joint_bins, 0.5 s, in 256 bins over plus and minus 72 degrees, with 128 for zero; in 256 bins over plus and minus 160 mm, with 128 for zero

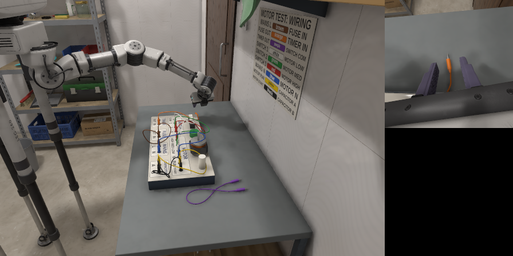R joints -32 97 124 60 -78 -90 50, 862 229 79, -10 68 -73, 98 18 4, 40. Torso joints 672. Base. Camera 691 -989 636, 10 86 -50, 99 -12 -1

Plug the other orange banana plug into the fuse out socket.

130 128 131 125 126 130 131 92 128 128 128 128
